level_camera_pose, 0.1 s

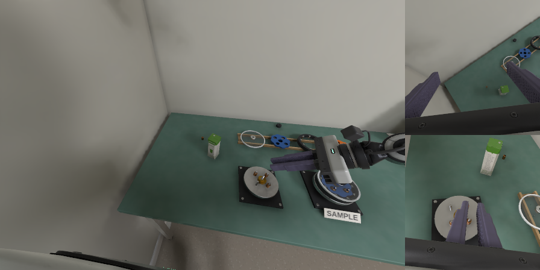R 247 392 259, -68 67 30, 40 -1 92, 17. L -99 -85 457, 40 76 52, 79 0 -61, 128. Base. Camera 517, 0 70 72, 100 0 0
R562598315432567530540499592017 L475479364540576552579500439128 B500500500

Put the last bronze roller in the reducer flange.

R562598315432567530540499592016 B506500500
